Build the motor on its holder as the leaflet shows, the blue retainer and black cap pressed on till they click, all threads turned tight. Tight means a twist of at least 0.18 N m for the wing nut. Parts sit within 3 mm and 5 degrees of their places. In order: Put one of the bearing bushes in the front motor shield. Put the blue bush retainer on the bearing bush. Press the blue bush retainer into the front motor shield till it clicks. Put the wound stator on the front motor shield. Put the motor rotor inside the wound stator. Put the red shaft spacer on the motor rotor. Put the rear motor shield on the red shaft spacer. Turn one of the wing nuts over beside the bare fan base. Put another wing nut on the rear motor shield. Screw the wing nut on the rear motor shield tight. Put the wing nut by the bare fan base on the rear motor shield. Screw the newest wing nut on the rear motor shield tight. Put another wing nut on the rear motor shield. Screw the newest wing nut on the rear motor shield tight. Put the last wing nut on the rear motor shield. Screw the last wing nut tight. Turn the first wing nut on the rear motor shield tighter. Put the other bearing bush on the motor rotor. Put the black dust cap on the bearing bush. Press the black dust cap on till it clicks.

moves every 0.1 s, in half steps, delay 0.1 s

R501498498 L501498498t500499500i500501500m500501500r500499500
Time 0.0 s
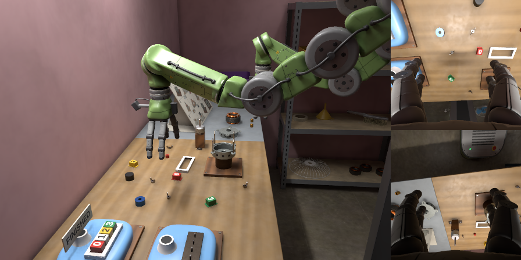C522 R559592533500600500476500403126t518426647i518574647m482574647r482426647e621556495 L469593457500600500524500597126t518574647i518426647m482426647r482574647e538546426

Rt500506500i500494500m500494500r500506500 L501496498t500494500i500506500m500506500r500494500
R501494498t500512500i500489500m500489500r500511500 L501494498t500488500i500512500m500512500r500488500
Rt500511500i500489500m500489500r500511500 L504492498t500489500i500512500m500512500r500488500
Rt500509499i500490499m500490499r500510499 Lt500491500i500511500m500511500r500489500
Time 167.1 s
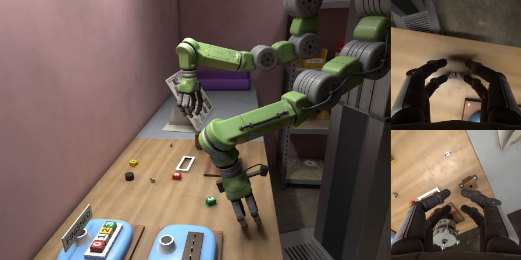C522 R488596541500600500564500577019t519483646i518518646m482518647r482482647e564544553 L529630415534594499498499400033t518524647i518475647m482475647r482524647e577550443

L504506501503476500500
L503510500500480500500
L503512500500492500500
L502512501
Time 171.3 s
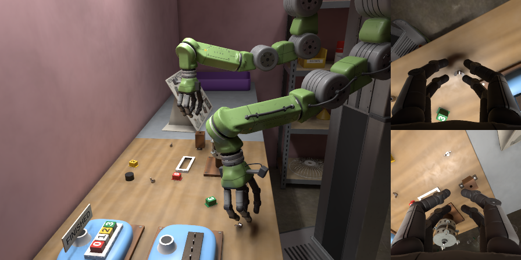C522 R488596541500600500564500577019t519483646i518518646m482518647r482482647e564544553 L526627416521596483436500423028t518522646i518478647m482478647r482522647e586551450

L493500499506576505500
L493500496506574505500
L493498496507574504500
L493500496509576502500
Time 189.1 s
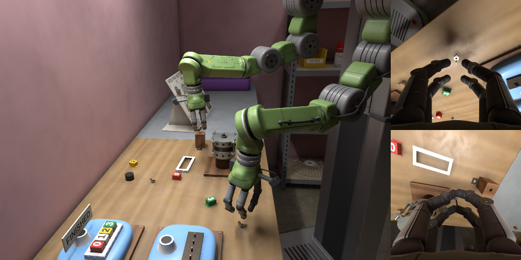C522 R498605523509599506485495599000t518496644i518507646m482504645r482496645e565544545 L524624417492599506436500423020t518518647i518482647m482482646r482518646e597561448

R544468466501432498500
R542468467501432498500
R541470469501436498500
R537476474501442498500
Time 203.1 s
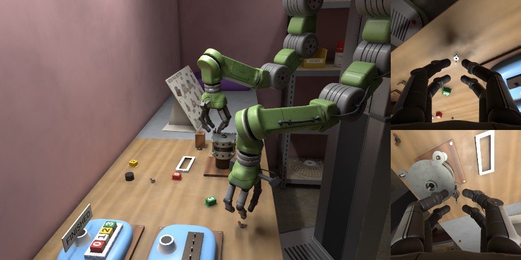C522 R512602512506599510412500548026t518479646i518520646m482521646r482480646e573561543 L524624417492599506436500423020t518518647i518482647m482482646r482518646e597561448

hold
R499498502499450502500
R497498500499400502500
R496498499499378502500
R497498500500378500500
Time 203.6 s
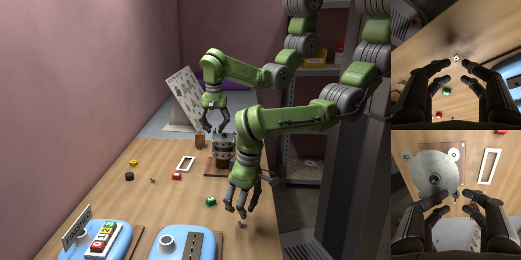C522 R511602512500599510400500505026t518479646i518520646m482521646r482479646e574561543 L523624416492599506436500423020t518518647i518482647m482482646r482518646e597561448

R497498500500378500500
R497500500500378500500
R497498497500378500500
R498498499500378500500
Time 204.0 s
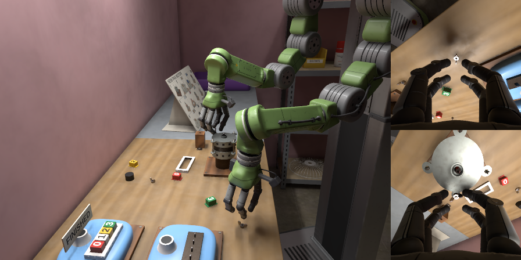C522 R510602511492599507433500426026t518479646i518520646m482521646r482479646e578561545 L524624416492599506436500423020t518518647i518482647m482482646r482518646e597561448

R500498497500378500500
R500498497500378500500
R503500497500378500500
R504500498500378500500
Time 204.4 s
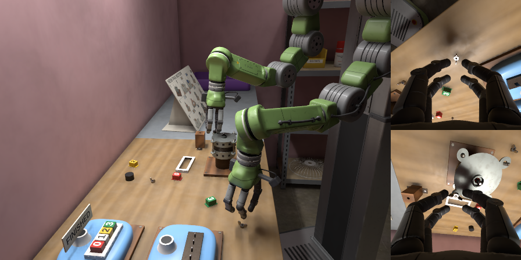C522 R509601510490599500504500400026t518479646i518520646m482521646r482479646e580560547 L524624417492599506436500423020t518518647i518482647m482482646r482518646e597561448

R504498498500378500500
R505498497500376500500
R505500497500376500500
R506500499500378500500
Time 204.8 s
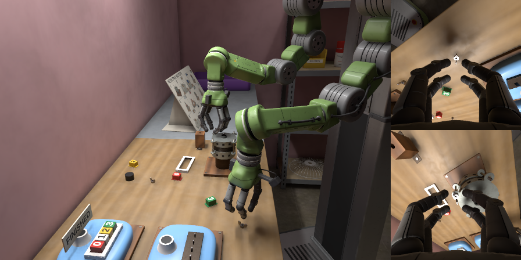C522 R510602509495599491586500449026t518479646i518520646m482521646r482479646e581558548 L524624417492599506436500423020t518518647i518482647m482482646r482518646e597561448

R506498502500378500500
R507498501500376500500
R506498502500376500500
R507498504500378500500
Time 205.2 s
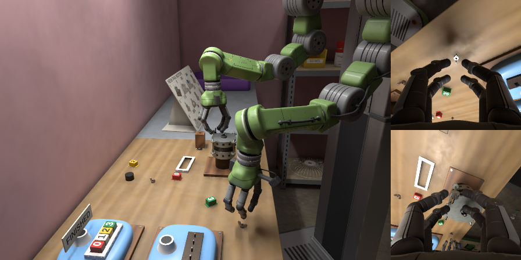C522 R511602509504600491594499534026t518479646i518520646m482521646r482479646e578553548 L524624417492599506436500423020t518518647i518482647m482482646r482518646e597561448

R506498505500378500500
R506500505498376499500
R503498505498376499500
R502498507499376502500
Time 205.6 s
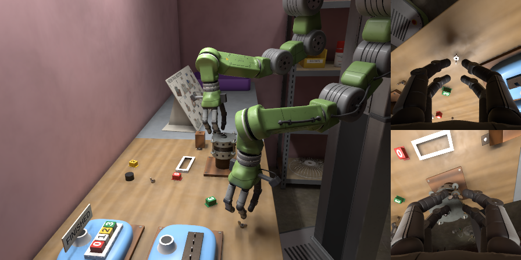C522 R512602510510599497533499594026t518479646i518520646m482521646r482479646e575547546 L524624417492599506436500423020t518518647i518482647m482482646r482518646e597561448

R501498506499378502500
R502500507500378500500t501502500i500498500m500498500r500502500
R502498507500378500500t501504500i500496500m500496500r500504500
R501498508500386500500e508494499
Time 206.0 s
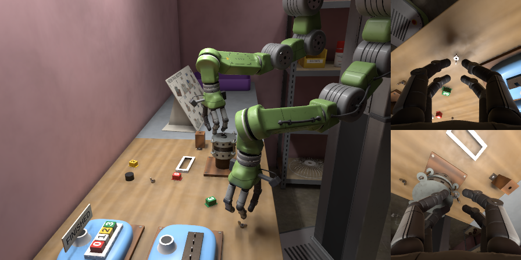C522 R512602511509599506448500585024t518480646i518520646m482520646r482480646e575542544 L524624417492599506436500423020t518518647i518482647m482482646r482518646e597561448

R501498506500426500500t500504500i500496500m500496500r500504500
R502500504500470500500t500504500i500496500m500496500r500504500
Rm500496500r500504500
Rt500504500i500496500m500496500r500504500
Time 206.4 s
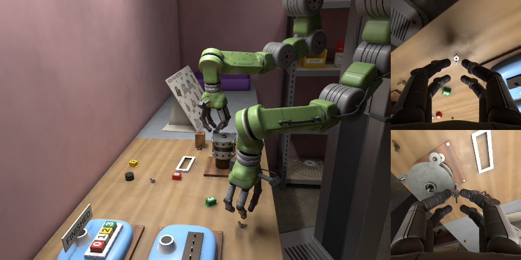C522 R512602512505599509416500555015t519484646i518515646m482516646r482484646e576541544 L524624417492599506436500423020t518518647i518482647m482482646r482518646e597561448

Rt500504500i500496500m500496500r500504500
Ri500496500m500496500r500504500
Rt500504500i500496500m500496500r500504500
Rt500504500i500496500m500496500r500504500
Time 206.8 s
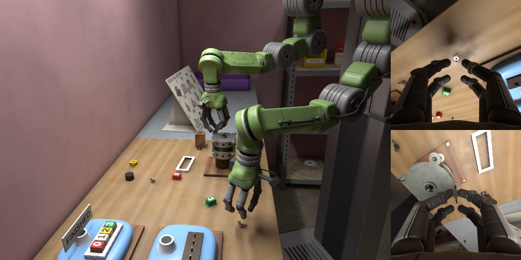C522 R512602512505599509416500555006t519489646i518511646m482511646r482489646e576541545 L524624416492599506436500423020t518518647i518482647m482482646r482518646e597561448

Rt500499500i500496500m500496500r500504500
R502498501500502500500i500496500m500496500r500505500
R503500500500536500500t500503499i500497499m500497499r500503499
R504500498500582500500t500522488i500472482m500472482r500528482
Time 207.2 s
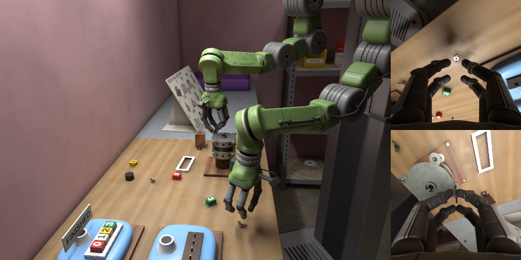C522 R512602512506599509418500557002t519489646i518507647m482507647r482493647e576541544 L524624416492599506436500423020t518518647i518482647m482482646r482518646e597561448

R505500497500612500500t500536477i500457463m500456462r500544462
R505500497500622500500t500542464i500449443m500449443r500550443
R505498494499624502500t499540467m500450446r500550446
R504498493499624502500
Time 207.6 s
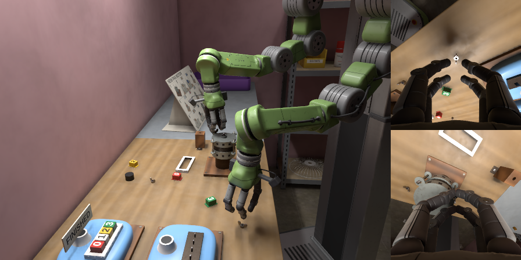C522 R513602511510599503473499596000t519494645i518506645m482504644r482496644e575544545 L523624417492599506436500423020t518518647i518482647m482482646r482518646e597561448

R501498493500622500500t499538468r500549447
R498498493500622500500
R497498495499624502500
R495498496499624502500
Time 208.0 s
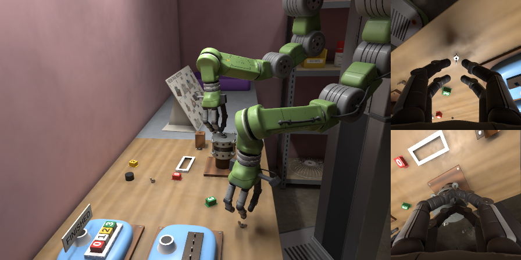C522 R513602509508599494566499575000t519495644i518506645m482504644r482496644e576551546 L524624417492599506436500423020t518518647i518482647m482482646r482518646e597561448

R494498498499622502500
R494496501500622500500
R494496501500624500500
R495496503502624501500
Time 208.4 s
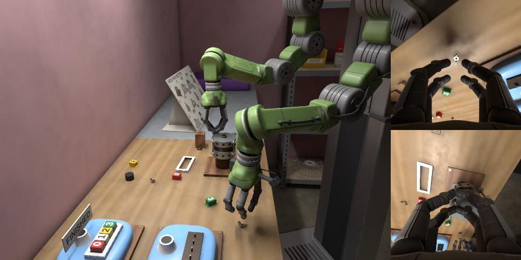C522 R511602508500599490600499497000t519495644i518506645m482504644r482496644e578557547 L524624416492599506436500423020t518518647i518482647m482482646r482518646e597561448

R493496505502624501500
R495496506500624500500
R496496507500624500500
R498496509500622500500
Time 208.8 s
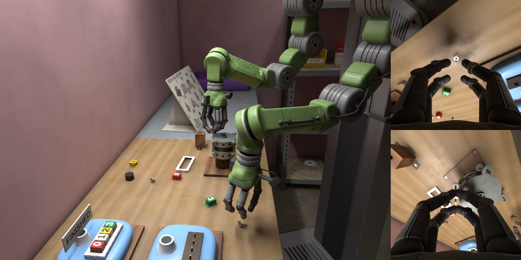C522 R509602509492599493561499420000t518495644i518506645m482504644r482496644e580562547 L524624416492599506436500423020t518518647i518482647m482482646r482518646e597561448

R500496510500622500500
R501496508500624500500
R502496510502624501500
R505496509502622501500
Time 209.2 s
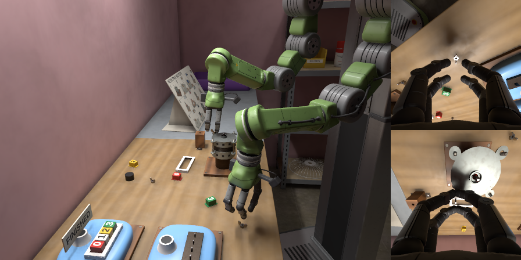C522 R509602510490600501488499401000t518495644i518506645m482504644r482496644e579564546 L524624416492599506436500423020t518518647i518482647m482482646r482518646e597561448

R506496508500622500500
R506496508498622499500e483488489 Le498502499
R508498506498622499500
R509496505500624500500
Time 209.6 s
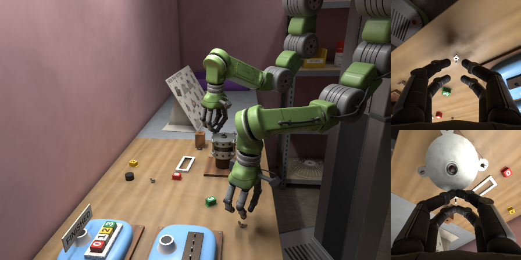C522 R510602512495600509410500456000t518495644i518506645m482504644r482496644e577564544 L523624416492599506436500423020t518518647i518482647m482482646r482518646e597561448

R510496503500624500500
R509496502500622500500t500535473i500451452m500453454r500547454
R507496501500586500500t500518490i500472483m500473484r500526484
R506496502500540500500t500500499i500500501m500499500r500501500
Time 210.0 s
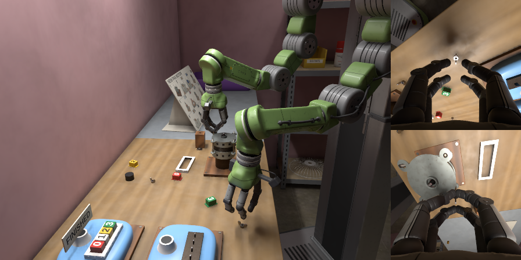C522 R512602512504599510408499540000t519494645i518506645m482504644r482496644e574563543 L523624416492599506436500423020t518518647i518482647m482482646r482518646e597561448

Rt500499500i500501500m500501500r500499500
Rt500499499i500502499m500501499r500499499
Rt500499499i500501499m500501499r500499499
Rt500497499i500503499m500502499r500498499
Rt500489501i500512501m500511501r500489501
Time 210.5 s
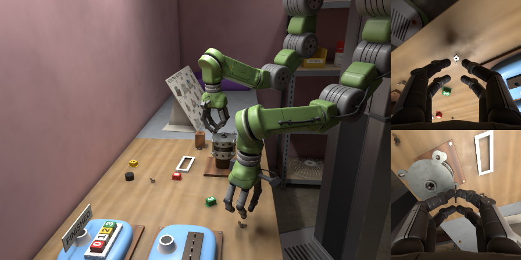C522 R512602512504599509412499548002t519491645i518509645m482507645r482493645e574562543 L524624417492599506436500423020t518518647i518482647m482482646r482518646e597561448

Rt500489502m500512502r500488502
Rr500489502
Rm500506501
R502498501
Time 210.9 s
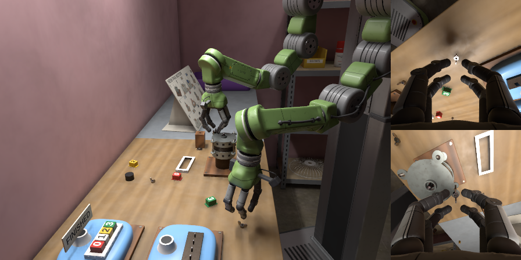C522 R512602512504599509412499548021t519481646i518518646m482517646r482483646e574562543 L524624417492599506436500423020t518518647i518482647m482482646r482518646e597561448

Ri500501500
hold
hold
R498500499500450500500
R496500499500402497500
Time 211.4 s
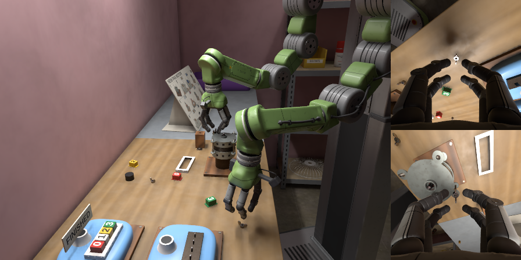C522 R512602512504599509412500548025t519480646i518521646m482521647r482480647e574561543 L524624417492599506436500423020t518518647i518482647m482482646r482518646e597561448

R496500499501380498500
R496498499500378500500
R498498499500378500500
R497498500500378500500
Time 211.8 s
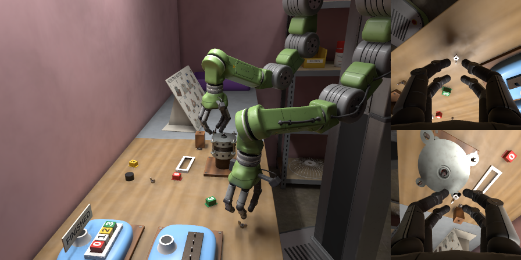C522 R510602511496599510408500462026t519480646i518521646m482521647r482480647e576561543 L524624416492599506436500423020t518518647i518482647m482482646r482518646e597561448

R498498499500378500500
R500498497498378499500
R500498497500378500500
R501500498500378500500
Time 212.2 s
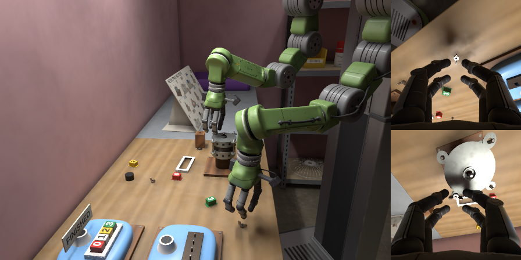C522 R510602510491599503471501404026t519480646i518521646m482521647r482480647e579561546 L524624417492599506436500423020t518518647i518482647m482482646r482518646e597561448

R503500497500376500500
R503498497500376500500
R504498498500378500500
R506500499500378500500
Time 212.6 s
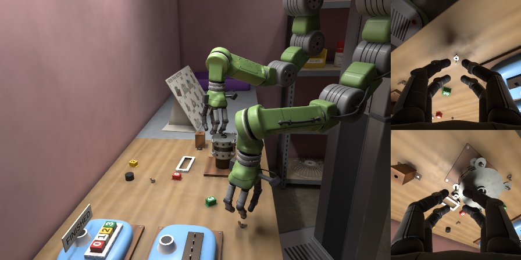C522 R510602509491599495556501417026t519480646i518521646m482521647r482480647e581559548 L524624417492599506436500423020t518518647i518482647m482482646r482518646e597561448

R506500499500378500500
R506498499500378500500
R506498499498378499500
R507500501498376499500
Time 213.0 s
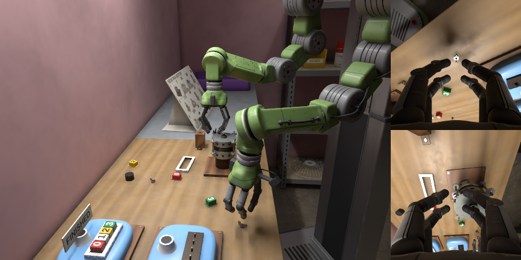C522 R511602509498600490598500479026t519480646i518521646m482521647r482480647e580556548 L524624417492599506436500423020t518518647i518482647m482482646r482518646e597561448

R506500502500376500500
R506498505499378502500
R506498505499378502500
R506498505500376500500
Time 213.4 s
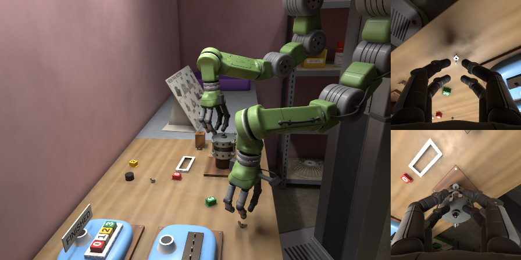C522 R512602509507599492571500571026t519480646i518521646m482521647r482480647e577551547 L523624417492599506436500423020t518518647i518482647m482482646r482518646e597561448

R503498505500376500500
R502498504500376500500
R501498506499378502500
R501498506499378502500t500502500i500497500m500497500r500503500
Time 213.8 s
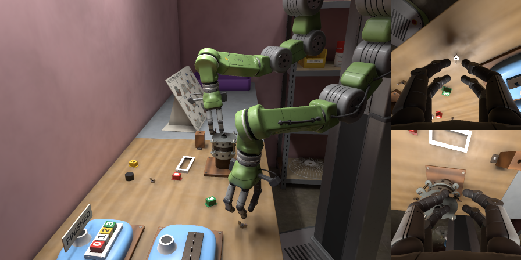C522 R512602510511599501489500599026t519480646i518521646m482521647r482480647e574545545 L524624417492599506436500423020t518518647i518482647m482482646r482518646e597561448

R501500508500376500500t500504500i500495500m500495500r500505500
R502500510500384500500t500504500m500495500
R502498507500426500500t500504500i500495500m500495500r500505500
R503498503500472500500t500504500i500495500m500495500r500505500
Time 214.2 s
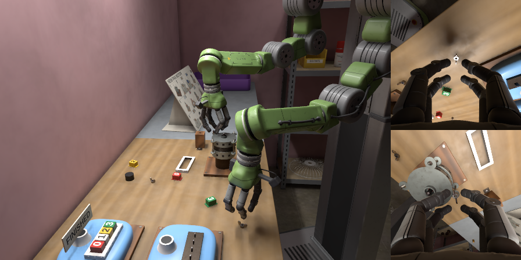C522 R512602512506599508420500559018t519483646i518517647m482516647r482484647e575540544 L524624416492599506436500423020t518518647i518482647m482482646r482518646e597561448

Rt500504500i500495500m500495500r500505500
Rt500504500i500495500m500495500r500505500
Rt500504500i500495500m500495500r500505500
Rt500504500i500495500m500495500r500505500
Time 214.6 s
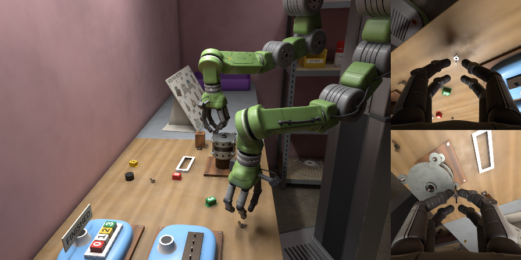C522 R512602512506599509417500555007t519488646i518511647m482511647r482489647e576540544 L524624417492599506436500423020t518518647i518482647m482482646r482518646e597561448

Rt500504500i500495500m500495500r500505500
R502498501500508500500t500504500i500495500m500495500r500504500
R503500500500548500500t500508496i500488494m500488494r500512494
R504500498500590500500t500523486i500467477m500467477r500533477
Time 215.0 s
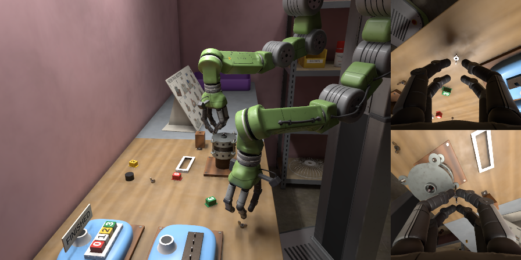C522 R512602512506599509418500557001t519491647i518508647m482507647r482493647e576540544 L524624416492599506436500423020t518518647i518482647m482482646r482518646e597561448

R505500497500612500500t500536472i500454457m500453456r500547456
R505498494500618500500t500540465i500449444m500450444r500551444
R505498494499618502500i500449443m500450444r500551444
R502498494499618502500i500448443m500450444
